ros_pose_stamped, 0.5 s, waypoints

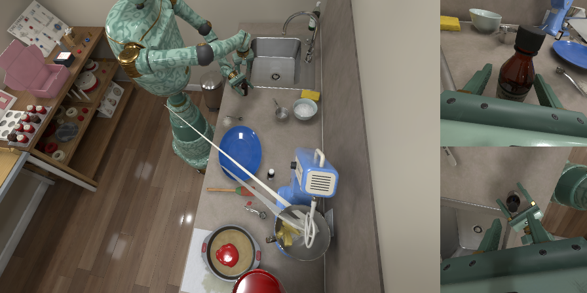R 463 73 1131, 1 0 -100, -90 -43 -1, 46. L 481 66 963, 75 -63 -21, -65 -76 0, 76. Base. Camera 633 -938 2130, -19 43 -88, 98 19 -12
right_pose: {position: {x: 0.4628, y: 0.0731, z: 1.1310}, orientation: {x: -0.847, y: 0.532, z: -0.003, w: 0.002}}
right_gripper: {position: 0.0464}
left_pose: {position: {x: 0.4805, y: 0.0663, z: 0.9627}, orientation: {x: 0.731, y: -0.268, z: 0.590, w: 0.215}}
left_gripper: {position: 0.0760}
base: {forward: 0.0000, left: 0.0000, turn_left: 0.000}

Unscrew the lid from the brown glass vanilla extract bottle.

left_pose: {position: {x: 0.4806, y: 0.0658, z: 0.9628}, orientation: {x: 0.731, y: -0.269, z: 0.590, w: 0.215}}
left_gripper: {position: 0.0588}
base: {forward: 0.0000, left: 0.0001, turn_left: 0.000}
